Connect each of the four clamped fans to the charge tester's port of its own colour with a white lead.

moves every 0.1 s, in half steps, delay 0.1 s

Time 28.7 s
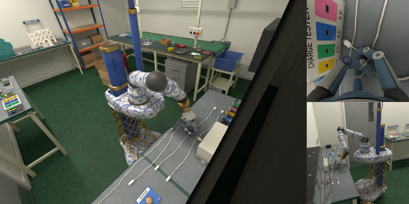C539 R551687391528577442467564569014t500528602i508504646m492504647e496582384

hold
R500490500t500500501
R500482500
R500476500
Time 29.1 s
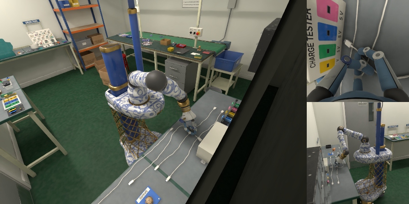C539 R551685391528577442467564569014t500528602i508504646m492504647e495580384

R500478500
R500486500
Rt500500499
hold
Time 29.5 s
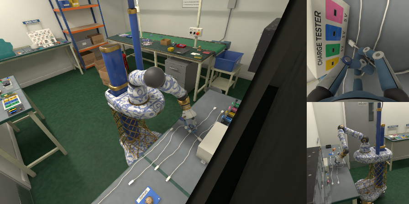C539 R551682391528577442467564569014t500528603i508504646m492504647e494577385

hold
R505486489502492501500
R511476479505486504500
R512486477514486508500t500500501
R512504481521488511500
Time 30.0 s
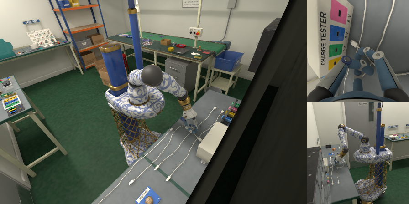C539 R552680389529578445463563569014t500528602i508504646m492504647e490574386

R509506489516492509500i499500500
R503502497507496503500
hold
Rt500500499
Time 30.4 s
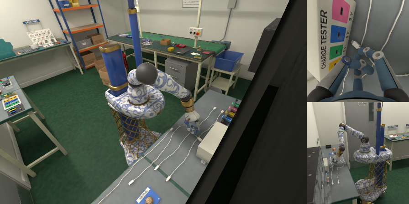C539 R554681387528585455455553572014t500528603i507504646m492504647e485572385

hold
Rt500500499
hold
Rt500500501
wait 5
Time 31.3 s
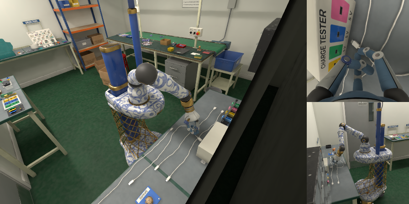C539 R554681387528585455456553572014t500528603i507504646m492504647e485572385

Rt500500499
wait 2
R501500498
R504504495
R505508493
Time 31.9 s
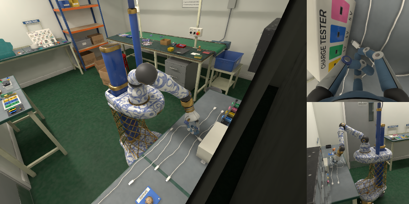C539 R554681386528585455456553572014t500528602i507504646m492504647e485572385

R505508493
R504508495500502500500
R504508495
R507508494
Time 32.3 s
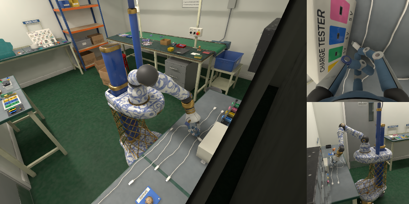C539 R555683385527585455456553573014t500528602i507504646m492504647e486574384

R507508494
R504508495t500500499
R503510497
R501510498t500500501
